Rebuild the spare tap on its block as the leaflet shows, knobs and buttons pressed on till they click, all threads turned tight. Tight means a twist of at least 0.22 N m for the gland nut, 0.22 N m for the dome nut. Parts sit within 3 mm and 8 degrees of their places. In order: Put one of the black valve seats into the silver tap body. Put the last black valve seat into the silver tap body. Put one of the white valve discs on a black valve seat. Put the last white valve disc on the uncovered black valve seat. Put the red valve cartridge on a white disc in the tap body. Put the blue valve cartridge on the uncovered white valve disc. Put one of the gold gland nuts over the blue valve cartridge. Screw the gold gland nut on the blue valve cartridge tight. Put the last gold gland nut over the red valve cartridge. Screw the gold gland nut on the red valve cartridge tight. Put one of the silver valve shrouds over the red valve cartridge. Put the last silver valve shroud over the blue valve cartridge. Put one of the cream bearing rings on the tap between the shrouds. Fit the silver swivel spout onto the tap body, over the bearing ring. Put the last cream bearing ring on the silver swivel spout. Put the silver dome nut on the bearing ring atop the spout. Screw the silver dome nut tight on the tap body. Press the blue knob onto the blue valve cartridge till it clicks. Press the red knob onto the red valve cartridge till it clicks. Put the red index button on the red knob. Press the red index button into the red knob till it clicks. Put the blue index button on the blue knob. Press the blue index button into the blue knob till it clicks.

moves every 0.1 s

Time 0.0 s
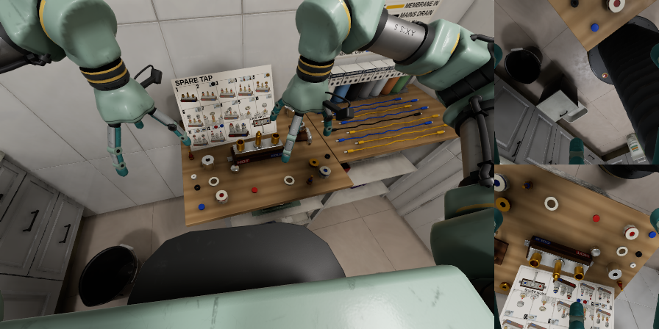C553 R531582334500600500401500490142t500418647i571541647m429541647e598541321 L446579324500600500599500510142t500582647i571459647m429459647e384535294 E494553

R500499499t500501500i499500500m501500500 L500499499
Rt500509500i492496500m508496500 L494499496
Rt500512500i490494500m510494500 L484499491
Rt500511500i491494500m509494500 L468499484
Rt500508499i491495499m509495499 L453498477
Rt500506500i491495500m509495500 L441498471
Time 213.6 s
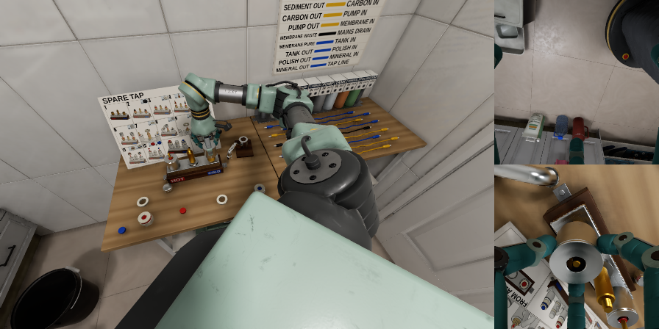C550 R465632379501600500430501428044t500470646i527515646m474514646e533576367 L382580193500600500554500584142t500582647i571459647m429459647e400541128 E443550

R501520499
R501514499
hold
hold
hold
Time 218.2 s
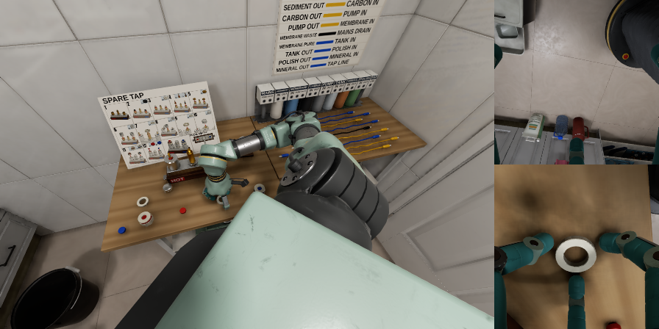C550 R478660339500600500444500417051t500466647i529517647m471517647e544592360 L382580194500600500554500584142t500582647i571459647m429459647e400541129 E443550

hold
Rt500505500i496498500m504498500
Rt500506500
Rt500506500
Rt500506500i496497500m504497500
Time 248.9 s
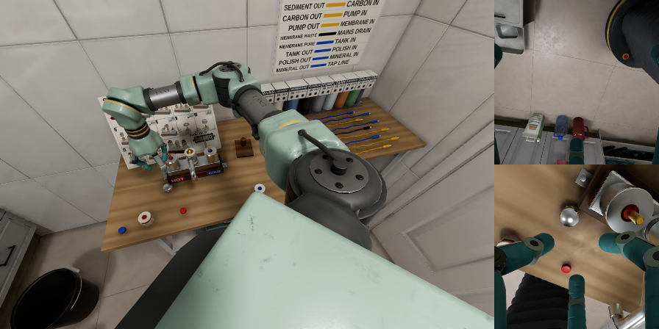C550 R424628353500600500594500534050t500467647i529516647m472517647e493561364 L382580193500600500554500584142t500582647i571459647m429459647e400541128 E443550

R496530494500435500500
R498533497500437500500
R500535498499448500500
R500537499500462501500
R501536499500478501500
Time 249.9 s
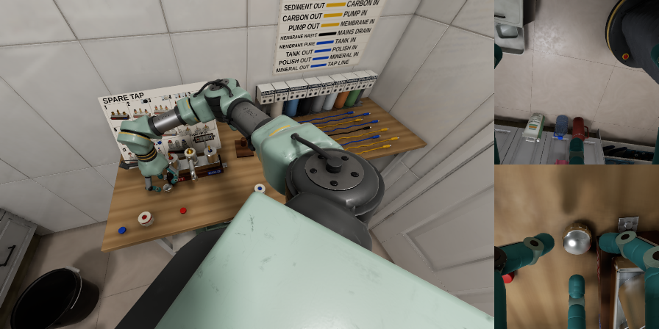C550 R422650351500600500536500593050t500467647i529516647m472517647e489569360 L382580193500600500554500584142t500582647i571459647m429459647e400541128 E443550

hold
R502506500
R503513501
R503520501
R502522500
R502521500
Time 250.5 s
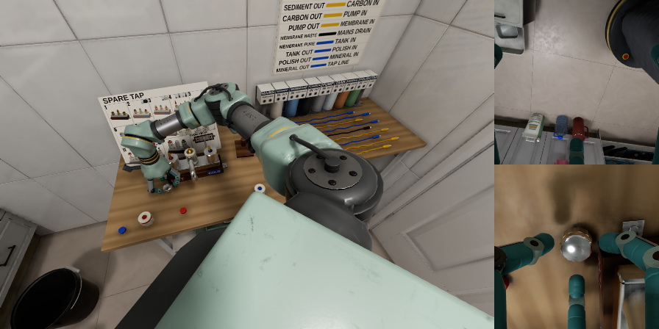C550 R423655351500600500536500593050t500467647i529516647m472517647e489572360 L382580193500600500554500584142t500582647i571459647m429459647e400541128 E443550

R502517500
R502511500
hold
R501501500500500500500
Rt500504500i496498500m504498500
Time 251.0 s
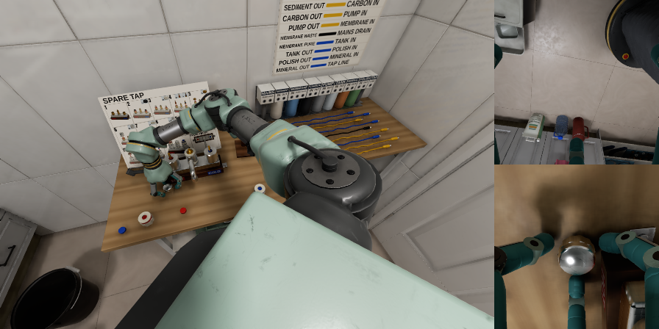C550 R423660351500600500536500593050t500467647i529516647m472517647e489575359 L382580193500600500554500584142t500582647i571459647m429459647e400541128 E443550

Rt500505500m505497500
Rt500505500i495498500
Rt500505500i495497500m505497500
Rt500505500i496497500m505497500
Rt500505500i496497500m505497500
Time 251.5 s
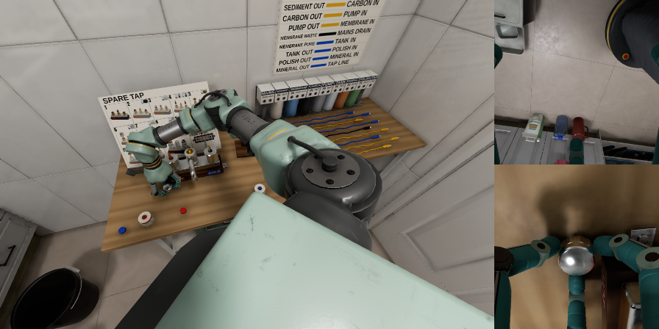C550 R423660351500600500536500593035t500474647i523513647m478513647e488575359 L382580193500600500554500584142t500582647i571459647m429459647e400541128 E443550

Rt500505500i495497500m505497500
Rt500503499i496498499m504498498
Rt500507497i490495496m510494495
Rt500512494i484491491m516491491
Rt500509496i488493494m512493494
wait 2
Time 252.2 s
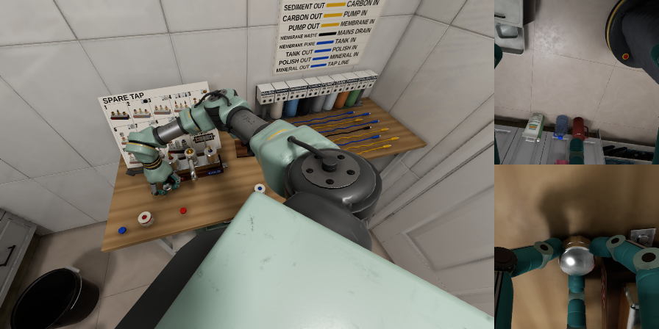C550 R423660351500600500536500593031t500477646i521512646m480511646e488575358 L382580193500600500554500584142t500582647i571459647m429459647e400541128 E443550

R501488500500497500500
R502477500500494500500
R502459501500489500500
R504445503500485500500
R507433506500480500500t500510496i487493494m513493494
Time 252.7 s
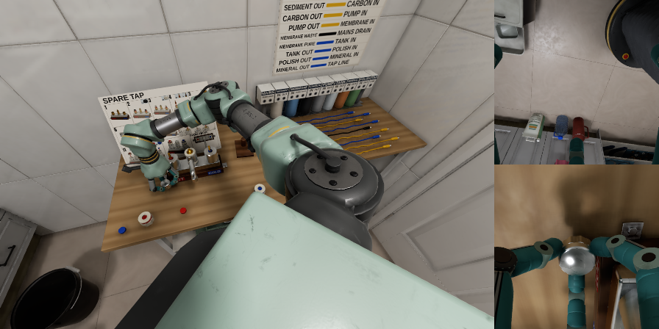C550 R423651351500600500527500596031t500476646i521512646m480511646e490569360 L382580193500600500554500584142t500582647i571459647m429459647e400541128 E443550

R512427510500477500500t500511495i485492493m515492493
R520427517500475500500t500512495i483491492m516491492
R527432525500475500500
R537443534499475500500
R544457541500476499500
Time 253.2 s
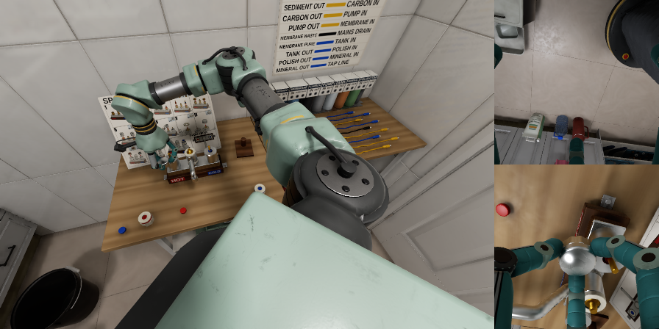C550 R430625358499600500496499600030t500477646i521512646m480511646e499551366 L382580193500600500554500584142t500582647i571459647m429459647e400541128 E443550

R546471543500477499500
R543483541500480499500
R535494533500484500500
R526502524500488500500
R516505514500492500500
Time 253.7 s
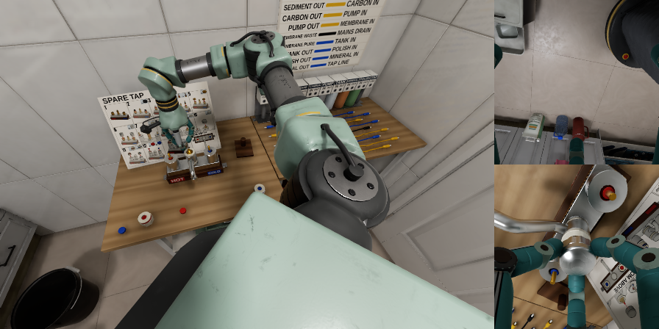C550 R444618373500600500471500596030t500477646i521512646m480511646e514546369 L382580193500600500554500584142t500582647i571459647m429459647e400541128 E443550

hold
hold
hold
hold
R502502500
R502505500
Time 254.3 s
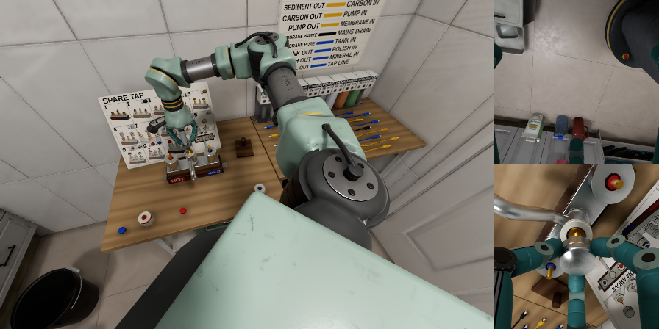C550 R446620374500600500467500595030t500477646i521512646m480511646e516547369 L382580193500600500554500584142t500582647i571459647m429459647e400541128 E443550

R502511500
R501515500
R501515500
R501511500
R501508499
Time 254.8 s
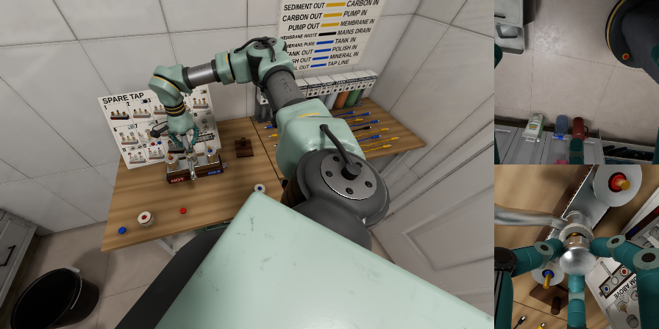C550 R447625375500600500467500595030t500477646i521512646m480511646e516550369 L382580193500600500554500584142t500582647i571459647m429459647e400541128 E443550

R501505499
R501504499i484490491m517492492
hold
R501503499
R501504499
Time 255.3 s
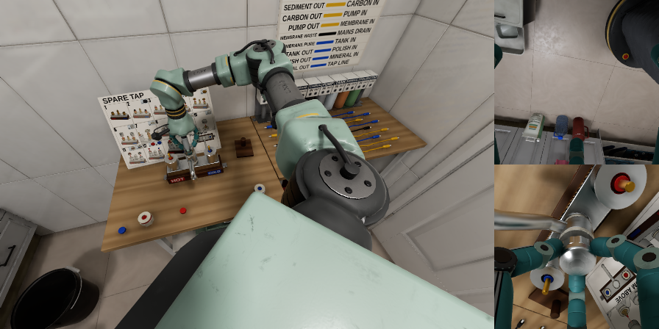C550 R447627375500600500467500595030t500477646i521511646m481512646e515551370 L382580193500600500554500584142t500582647i571459647m429459647e400541128 E443550

hold
R501502500
hold
hold
hold
R501500499500523500500
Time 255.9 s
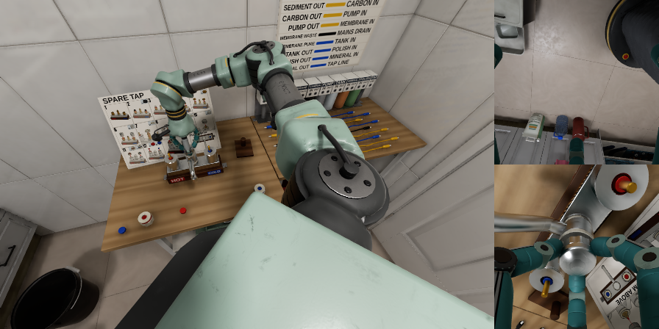C550 R446628375500600500468500595030t500477646i521511646m481512646e515551370 L382580193500600500554500584142t500582647i571459647m429459647e400541129 E443550

R501500499500546500500
R501500499500567500500
R500500499500576500500i483492492m515491493
R500500499500579500500
R500500500500580500500
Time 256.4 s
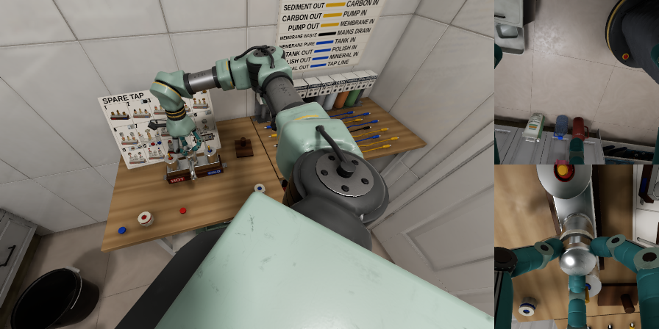C550 R446628374500600500550500587030t500477646i521512646m481512646e515554370 L382580194500600500554500584142t500582647i571459647m429459647e400541129 E443550

R500500500500580500500
R500500500500580500500
R500500501501580500500
R500500501501581500500
R501500501501581500500
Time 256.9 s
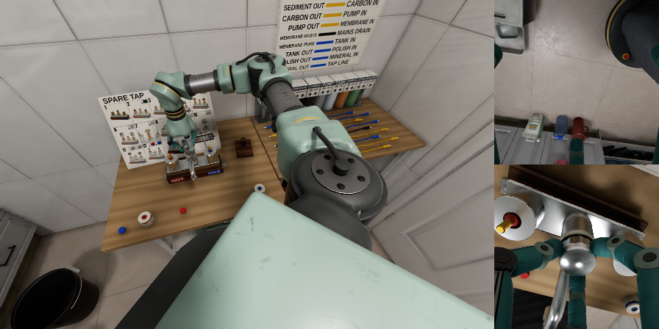C550 R446628374500600500600500501030t500477646i521512646m481512646e516557370 L382580194500600500554500584142t500582647i571459647m429459647e400541129 E443550

R501499501500581500500
R501499501500580500500
R501499502500580500500
R501499501501580500500
R501499501501580500500
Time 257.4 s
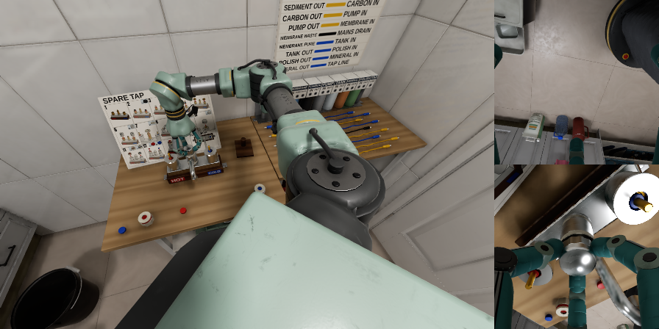C550 R446628375500600500551500414030t500477646i521512646m481512646e516562369 L382580193500600500554500584142t500582647i571459647m429459647e400541129 E443550

R502499501501580500500
R502499501500580500500
R502499501500580500500
R502499501500579500500
R502499501500579500500
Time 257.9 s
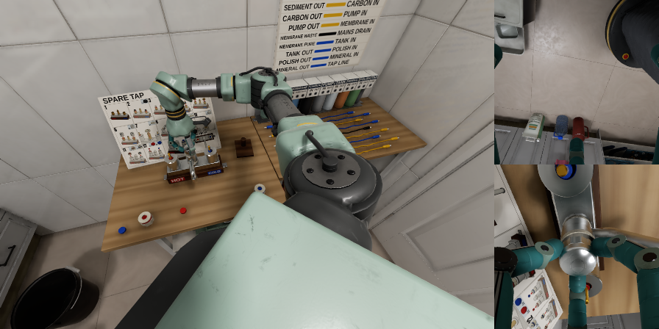C550 R446628375500600500451500413030t500477646i521512646m481512646e517567369 L382580193500600500554500584142t500582647i571459647m429459647e400541128 E443550

R502499500500579500500e498519496
R502499500500580500500
R502499500500576500500
R502499500500557500500
R502499500500534500500
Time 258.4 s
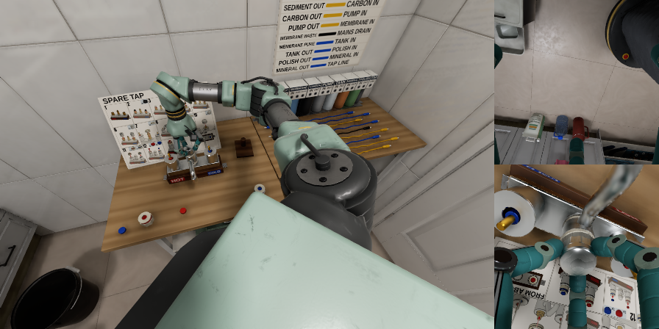C550 R446628375500600500401500489030t500477646i521512646m481512646e517573367 L382580193500600500554500584142t500582647i571459647m429459647e400541128 E443550

Ri482492492m514490493
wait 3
Rt500508497i486494494m511492495
Rt500503499i495498498m504497498
Rt500499500i501500500m500501500
Rt500498500i502501500m498501500
